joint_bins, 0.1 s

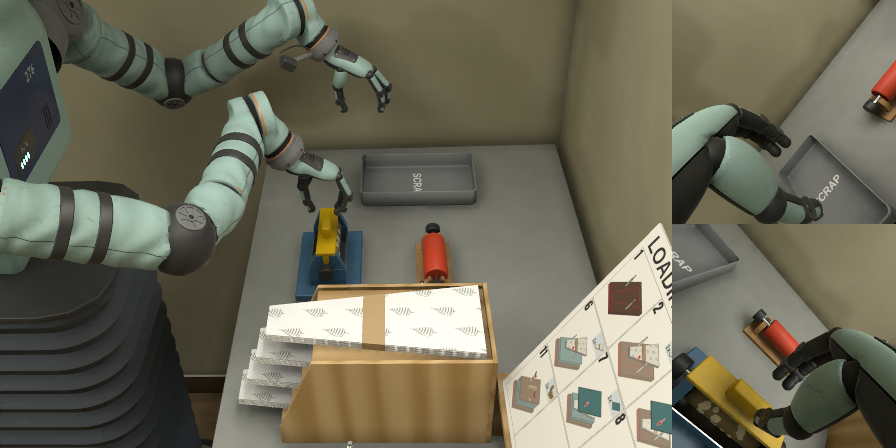R joints 67 -1 -68 74 56 -108 118, 453 145 138, 0 0 -100, 100 -1 0, 30, tips 12 18 105, 18 61 105, 3 61 105. L joints 23 36 5 107 67 -98 35, 515 335 213, 11 -1 -99, -98 15 -11, 54, tips 13 -6 104, 18 -72 106, 4 -73 105. Torso joints 329. Base. Camera 566 -916 952, -7 78 -63, 100 4 -6

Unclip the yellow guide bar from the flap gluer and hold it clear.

127 127 124 124 125 134 127 69 128 131 128 128 126 128 128 126 128 128 128 128 128 128 128 128 172 128 128 128 128 128 128 128 128 128 128 128 128 128
